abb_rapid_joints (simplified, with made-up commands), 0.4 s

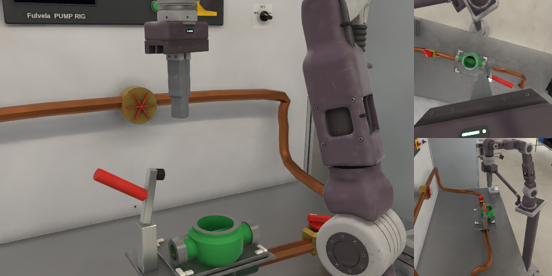R joints 26 10 9 75 -2 96 0, 401 -151 1242, -1 -1 -100, 30 95 -1, 0. Camera 160 504 1370, 27 -93 -25, -96 -28 0
MoveAbsJ [25.8,10.0,8.7,74.6,-2.0,96.0,0.2], v10, fine, tool0;
g_MoveTo 0.0;

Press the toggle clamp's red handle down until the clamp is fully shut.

MoveAbsJ [13.9,20.1,11.0,67.4,-3.9,92.9,25.1], v300, fine, tool0;
